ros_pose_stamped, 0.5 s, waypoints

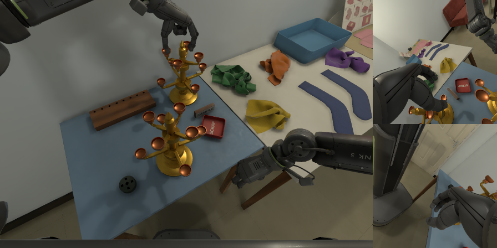R 293 -182 129, 0 0 -100, -26 97 0, 20, tips 13 23 105, 20 56 105, 5 56 106, -8 34 55, -18 33 50. L 567 18 412, -1 0 -100, -29 96 1, 50, tips 13 -7 104, 20 -70 105, 6 -70 105, -8 -34 55, -18 -32 50. Base. Head 0 54. Camera 127 -1 675, 58 0 -81, 0 -100 0
right_pose: {position: {x: 0.2933, y: -0.1818, z: 0.1292}, orientation: {x: -0.132, y: 0.991, z: 0.000, w: 0.002}}
right_gripper: {position: 0.0202}
right_thumb: {thumb_x: 0.0128, thumb_y: 0.0232, thumb_z: 0.1047}
right_index: {index_x: 0.0200, index_y: 0.0559, index_z: 0.1054}
right_middle: {middle_x: 0.0048, middle_y: 0.0560, middle_z: 0.1055}
right_ring: {ring_x: -0.0081, ring_y: 0.0340, ring_z: 0.0550}
right_little: {little_x: -0.0181, little_y: 0.0328, little_z: 0.0498}
left_pose: {position: {x: 0.5667, y: 0.0183, z: 0.4116}, orientation: {x: 0.144, y: -0.990, z: -0.003, w: 0.003}}
left_gripper: {position: 0.0503}
left_thumb: {thumb_x: 0.0130, thumb_y: -0.0074, thumb_z: 0.1044}
left_index: {index_x: 0.0201, index_y: -0.0703, index_z: 0.1053}
left_middle: {middle_x: 0.0056, middle_y: -0.0704, middle_z: 0.1054}
left_ring: {ring_x: -0.0083, ring_y: -0.0337, ring_z: 0.0553}
left_little: {little_x: -0.0181, little_y: -0.0325, little_z: 0.0504}
base: {forward: 0.0000, left: 0.0000, turn_left: 0.000}
head: {pan: 0.001, tilt: 0.950}

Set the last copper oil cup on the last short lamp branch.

right_pose: {position: {x: 0.2932, y: -0.1818, z: 0.1293}, orientation: {x: -0.132, y: 0.991, z: 0.000, w: 0.002}}
right_gripper: {position: 0.0207}
right_thumb: {thumb_x: 0.0130, thumb_y: 0.0233, thumb_z: 0.1047}
right_index: {index_x: 0.0200, index_y: 0.0560, index_z: 0.1054}
right_middle: {middle_x: 0.0048, middle_y: 0.0561, middle_z: 0.1055}
right_ring: {ring_x: -0.0081, ring_y: 0.0339, ring_z: 0.0548}
right_little: {little_x: -0.0179, little_y: 0.0329, little_z: 0.0498}
left_pose: {position: {x: 0.5731, y: 0.0183, z: 0.4217}, orientation: {x: 0.145, y: -0.989, z: -0.002, w: 0.001}}
left_gripper: {position: 0.0505}
left_thumb: {thumb_x: 0.0131, thumb_y: -0.0069, thumb_z: 0.1044}
left_index: {index_x: 0.0201, index_y: -0.0705, index_z: 0.1053}
left_middle: {middle_x: 0.0056, middle_y: -0.0705, middle_z: 0.1054}
left_ring: {ring_x: -0.0083, ring_y: -0.0337, ring_z: 0.0552}
left_little: {little_x: -0.0177, little_y: -0.0330, little_z: 0.0500}
base: {forward: 0.0002, left: 0.0000, turn_left: 0.000}
head: {pan: 0.003, tilt: 0.949}
